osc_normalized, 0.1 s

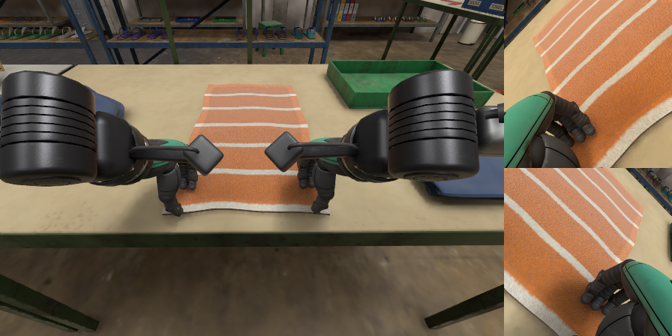R 474 -102 19, 0 0 -100, 99 13 0, 38, tips 15 20 125, 21 73 125, 4 73 125, -12 74 122, -27 76 109. L 469 114 20, 0 1 -100, -99 12 0, 38, tips 15 -20 125, 21 -74 125, 4 -73 125, -12 -74 122, -28 -76 109. Base. Head 0 24. Camera 240 0 303, 72 0 -69, 0 -100 0

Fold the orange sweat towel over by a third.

[-0.002, 0.000, -0.007, 0.000, 0.000, 0.000, 0.22, 0.000, 0.000, 0.000, 0.000, 0.000, 0.000, 0.000, 0.000, 0.000, 0.000, 0.000, 0.000, 0.000, 0.000, 0.000, 0.001, -0.001, -0.008, 0.000, 0.000, 0.000, 0.21, 0.000, 0.000, 0.000, 0.000, 0.000, 0.000, 0.000, 0.000, 0.000, 0.000, 0.000, 0.000, 0.000, 0.000, 0.000, 0.000, 0.000, 0.000, 0.000, 0.000]
